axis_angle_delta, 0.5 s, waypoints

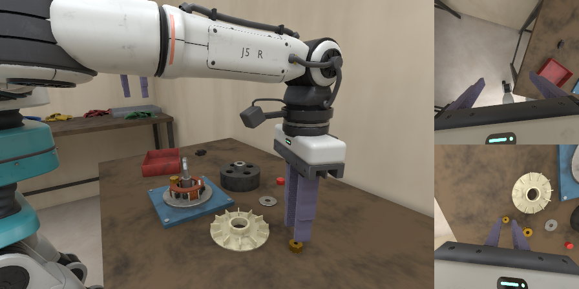R 292 -697 44, 0 1 -100, 71 70 1, 28. L 500 80 240, 0 0 -100, 0 -100 0, 128. Base. Camera -35 -801 292, 74 61 -29, 63 -78 -5

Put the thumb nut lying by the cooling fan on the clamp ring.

right position: 0.0 -0.4 -0.2; rotation: -0.89 -0.24 0.38 0.5
left position: 0.0 0.0 0.0
base: 0.0 0.0 0.0
